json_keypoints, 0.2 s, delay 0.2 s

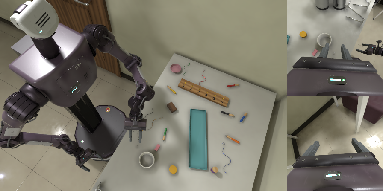R 255 -261 621, 68 -1 -73, -32 -90 -29, 110. L 455 -35 959, 32 -58 -74, -87 -48 0, 40. Base. Camera 652 -212 1954, -27 38 -89, 84 55 -2
{"right": {"points": [172.7, -259.9, 709.1, 275.2, -202.1, 639.9, 233.9, -319.7, 602.7]}, "left": {"points": [416.4, 34.7, 1047.9, 429.0, -49.9, 958.6, 481.4, -20.9, 958.6]}, "base": [0.0, 0.0, 0.000]}

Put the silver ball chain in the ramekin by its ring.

{"right": {"points": [173.0, -259.2, 672.0, 275.5, -201.4, 602.8, 234.2, -318.9, 565.7]}, "left": {"points": [416.3, 34.7, 1010.7, 428.8, -49.9, 921.3, 481.3, -20.8, 921.3]}, "base": [-0.2, 0.1, 0.000]}
